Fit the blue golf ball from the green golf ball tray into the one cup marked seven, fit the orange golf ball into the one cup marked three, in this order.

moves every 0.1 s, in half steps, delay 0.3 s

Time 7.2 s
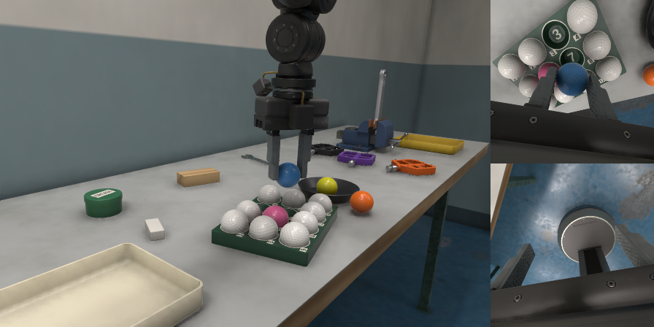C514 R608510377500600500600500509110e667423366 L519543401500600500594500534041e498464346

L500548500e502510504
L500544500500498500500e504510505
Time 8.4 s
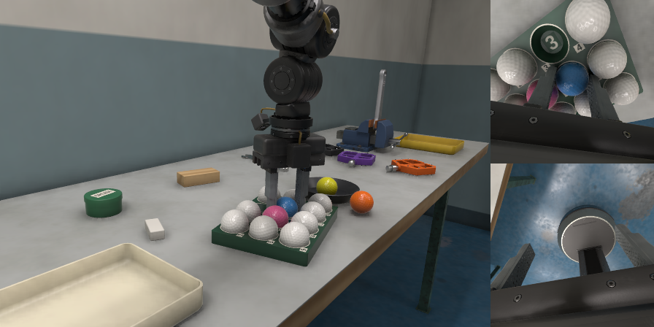C514 R608510377500600500600500509110e667423366 L519559401500600500594500534049e500466348

L501484498
L504464501
L519444508
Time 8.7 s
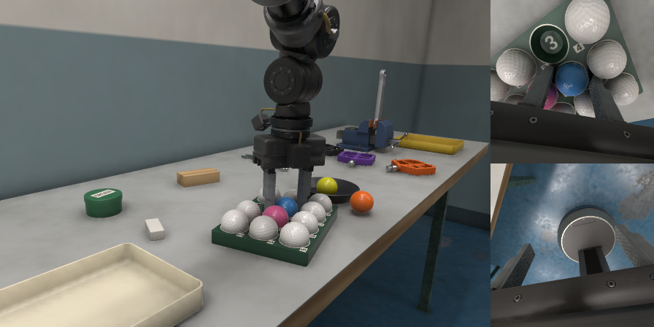C514 R608510377500600500600500509110e667423366 L519559401500600500594500534050e500466348

L541436516e526450512
L568450527e549456531
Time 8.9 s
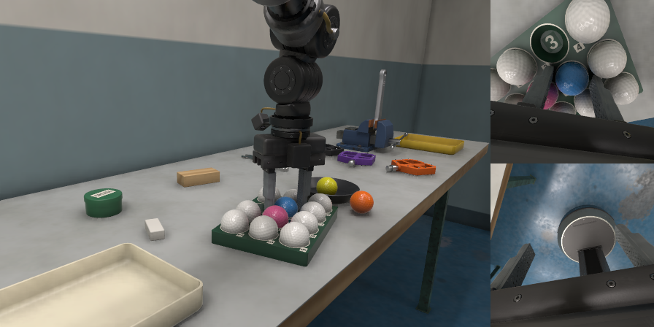C514 R608510377500600500600500509110e667423366 L519558401500600500594500534050e500466348

L590474537500502500520e565478543
L598492540e574494548
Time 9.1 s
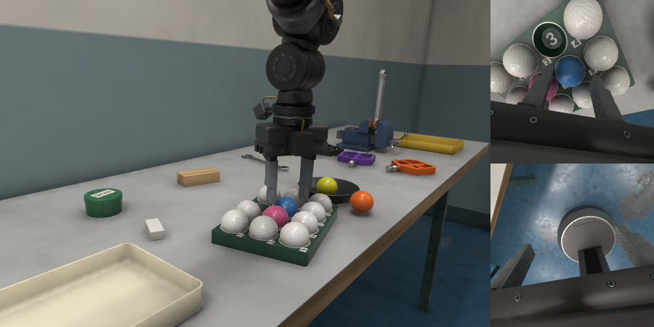C514 R607510377500600500600500509110e667423366 L521552402500600500594500534050e501463348

L598500540e578502546
L590502537e578504540
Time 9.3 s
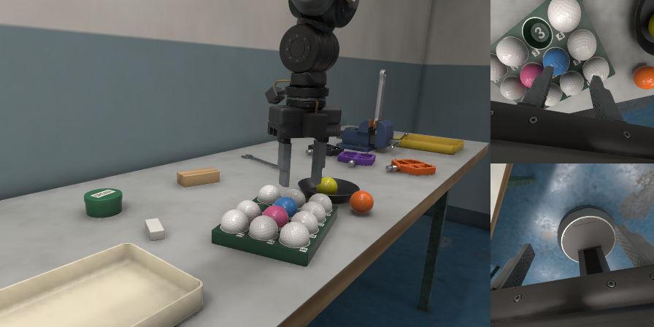C514 R607510377500600500600500509110e667423366 L527546405500600500594500534050e506457351

L578502530
L556500523
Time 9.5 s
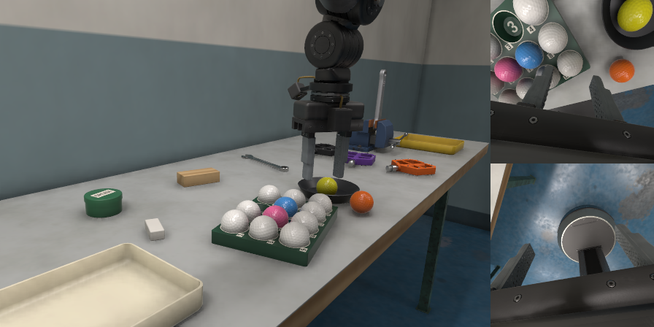C514 R608510377500600500600500509110e667423366 L538545409500600500594500534057e514457356

L535500514
L515500507
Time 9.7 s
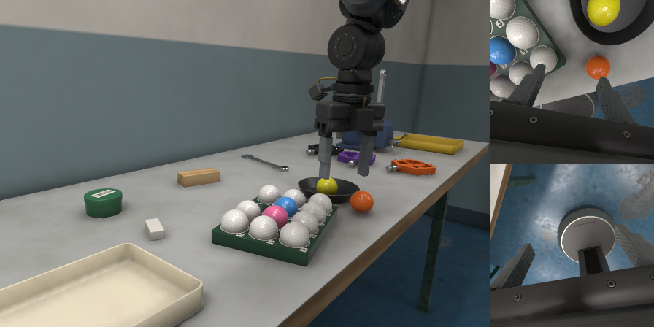C514 R608510377500600500600500509110e667423366 L548545413500600500594500534070e522457361

hold
L500500500
